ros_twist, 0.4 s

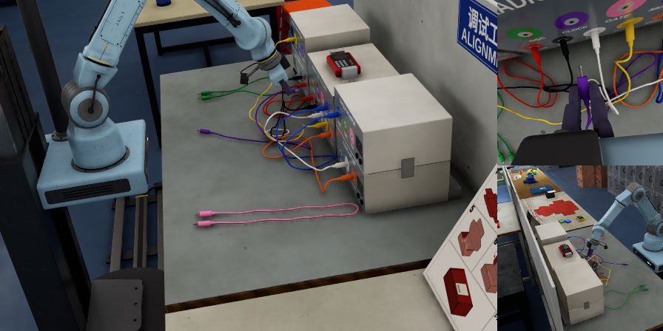R 614 27 133, 41 0 -91, 0 -100 0, 11. Base. Camera 380 -1637 889, 5 86 -51, 99 -13 -11

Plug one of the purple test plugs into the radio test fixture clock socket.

twist: {linear: {x: 0.076, y: 0.000, z: -0.021}, angular: {x: 0.00, y: 0.00, z: 0.00}}
gripper: {position: 0.000}
cmd_vel: {linear: {x: 0.000, y: 0.000}, angular: {z: 0.000}}
